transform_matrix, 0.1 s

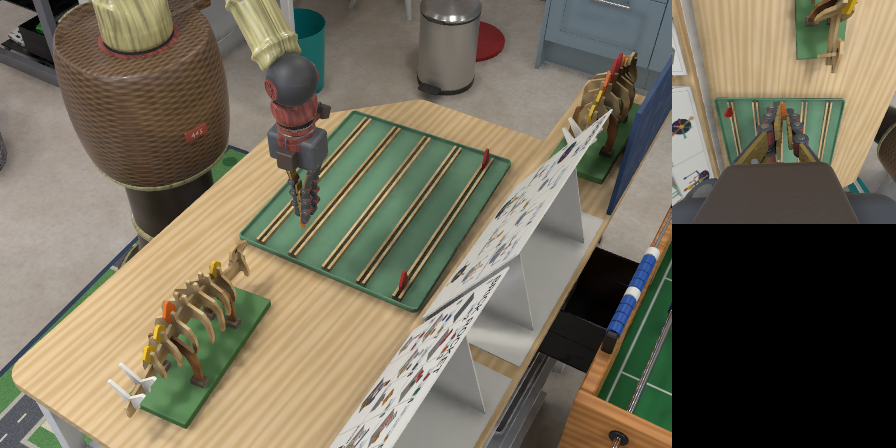R 678 -79 206, 0 1 -100, -95 -32 0, 5. Base. Camera 1472 -710 1171, -53 47 -71, 69 72 -3
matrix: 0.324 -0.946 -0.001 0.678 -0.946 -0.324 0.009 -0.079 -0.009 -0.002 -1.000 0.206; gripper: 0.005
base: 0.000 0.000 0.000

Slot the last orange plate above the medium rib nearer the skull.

matrix: 0.331 -0.944 -0.002 0.670 -0.944 -0.331 0.001 -0.132 -0.001 0.002 -1.000 0.215; gripper: 0.000
